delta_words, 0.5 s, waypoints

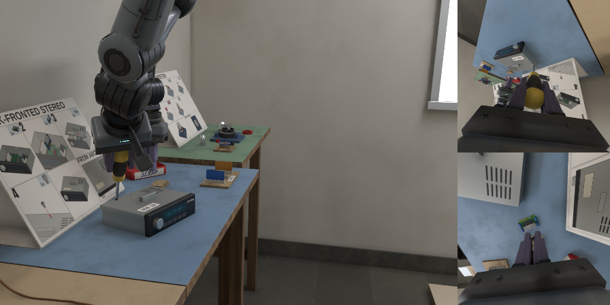R -214 356 1309, 0 100 0, -99 0 17, 8. L -203 235 893, -20 71 67, -93 8 -37, 30. Base. Camera 1262, 0 23 97, 100 -1 0

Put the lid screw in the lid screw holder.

R right 11 down 36 away 62 tipaway 0 close 8 L right 0 close 30 B500500500
